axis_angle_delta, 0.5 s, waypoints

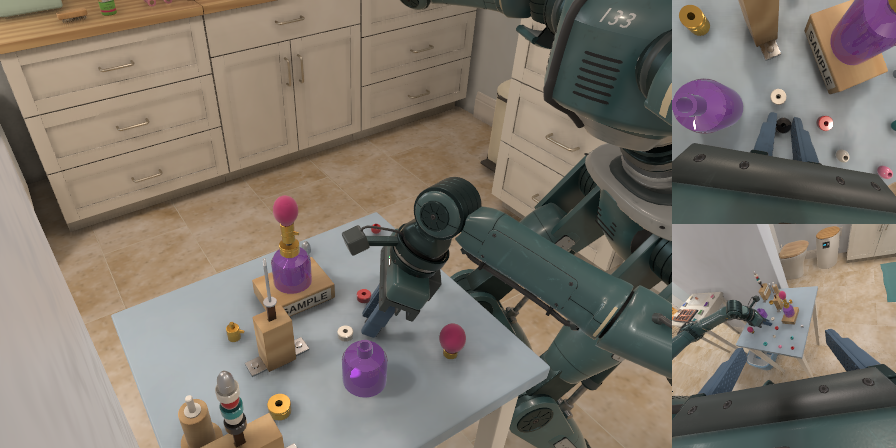R 347 -134 357, 54 64 -55, 71 -69 -12, 110. L 486 227 20, 39 -10 -91, -25 -97 -1, 21. Base. Camera 606 738 590, -12 -78 -61, -99 17 -3

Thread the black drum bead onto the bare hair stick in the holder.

right position: 0.0 0.0 0.0
left position: 3.5 0.3 7.4; rotation: 0.00 -0.01 1.00 5.0; gripper: 1.3
base: 0.0 0.0 0.0
